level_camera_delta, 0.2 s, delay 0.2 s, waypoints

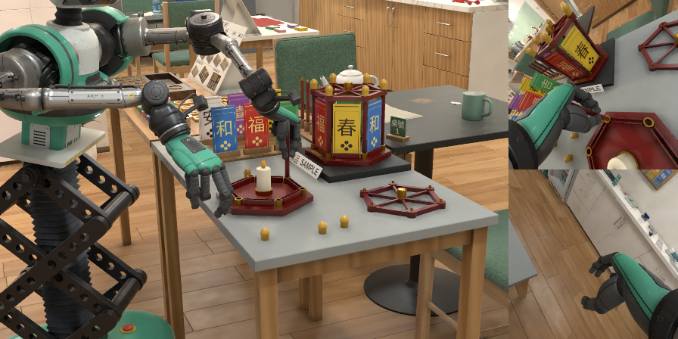R -101 483 1242, 1 100 -1, 77 -2 -64, 50, tips 15 14 124, 24 79 125, 6 80 125, -10 40 66, -22 39 59. L 67 536 1730, -2 100 1, -63 0 -78, 2, tips 16 -38 125, 24 -54 124, 6 -57 125, -10 -43 56, -22 -41 51. Base. Camera 1398, -1 32 95, 100 3 0

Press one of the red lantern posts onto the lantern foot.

R502500500500500501501t500499500i500500500m500501500r500500500l500500500 L500514500500500501498t500491498i499502499m500504498r500500501l500500501 B500500500
